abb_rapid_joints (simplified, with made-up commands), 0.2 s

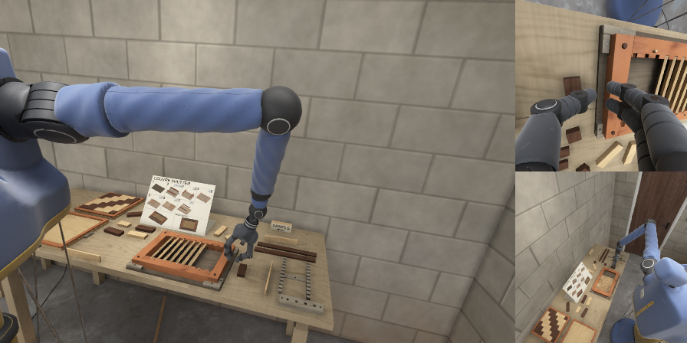R joints 56 107 -106 106 -35 15 18, 272 -744 97, 11 31 -95, 34 88 33, 14, tips 0 -19 177, 15 17 178, -15 18 178. Torso joints 922. Base. Camera -637 -641 790, 94 -18 -29, -16 -98 9
MoveAbsJ [55.6,106.8,-105.7,105.9,-34.9,15.2,18.0], v10, fine, tool0;
g_MoveTo 13.8;
Set_thumb [0.0,-18.8,176.6];
Set_index [15.2,17.3,178.5];
Set_middle [-15.2,17.6,178.2];
Set_torso [921.6];
Set_base [0.0,0.0,0.0];

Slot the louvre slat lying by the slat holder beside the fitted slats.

MoveAbsJ [53.3,107.3,-103.4,105.7,-37.9,6.6,17.4], v300, fine, tool0;
Set_thumb [0.0,-18.1,176.8];
Set_index [15.2,17.2,178.5];
Set_torso [919.7];
